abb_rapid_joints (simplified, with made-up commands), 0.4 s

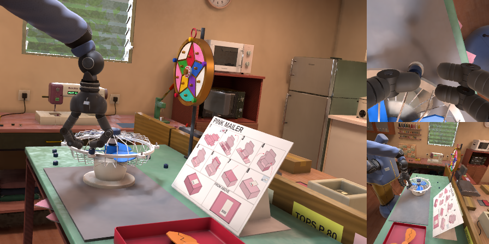R joints 145 41 -129 125 -68 31 -6, 604 -238 1020, 0 0 -100, -99 11 0, 18, tips 0 -20 157, 15 20 160, -15 20 160. Torso joints 532. Base. Camera 639 -1498 1333, 20 97 -16, 98 -19 10
MoveAbsJ [144.5,40.6,-129.5,125.5,-67.7,31.3,-6.5], v10, fine, tool0;
g_MoveTo 17.9;
Set_thumb [0.0,-20.4,157.5];
Set_index [15.2,20.1,160.3];
Set_middle [-15.2,20.0,160.3];
Set_torso [531.7];
Set_base [0.0,0.0,0.0];

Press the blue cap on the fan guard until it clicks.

MoveAbsJ [143.3,40.4,-130.3,125.8,-66.5,29.9,-6.0], v30, fine, tool0;
g_MoveTo 20.0;
Set_thumb [0.0,-22.6,160.2];
Set_index [15.2,20.0,160.3];
Set_middle [-15.2,19.2,160.2];
